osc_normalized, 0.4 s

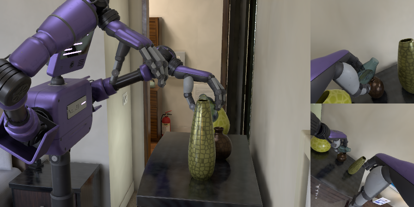R 550 -373 404, 0 0 -100, 100 0 0, 168, tips 26 -19 216, 37 182 218, 7 183 219, -22 184 213, -49 181 180. L 822 -119 234, 30 -27 -92, -95 -2 -30, 68, tips 27 -34 218, 36 -128 219, 7 -129 219, -22 -126 213, -48 -127 191. Camera 863 -1756 646, -17 96 -23, 99 17 -1

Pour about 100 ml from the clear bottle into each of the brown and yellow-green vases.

[0.000, 0.000, 0.000, 0.000, 0.000, 0.000, -1.00, 0.000, 0.000, 0.000, 0.000, 0.000, 0.000, 0.000, 0.000, 0.000, 0.000, 0.000, 0.000, 0.000, 0.000, 0.000, 0.420, 0.310, -0.165, 0.294, -0.093, -0.178, 0.36, 0.000, 0.000, 0.000, 0.000, 0.000, 0.000, 0.000, 0.000, 0.000, 0.000, 0.000, 0.000, 0.000, 0.000, 0.000]
